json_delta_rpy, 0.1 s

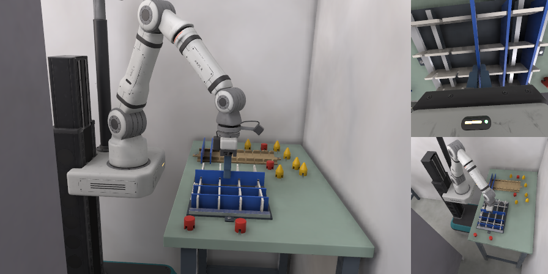R 435 -250 68, 0 0 -100, 1 -100 0, 4. Camera 423 -1237 458, -6 96 -27, 100 6 2

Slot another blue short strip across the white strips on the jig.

{"arm": {"position": {"x": 0.1, "y": -0.4, "z": -7.4}, "grip": 0.00}}
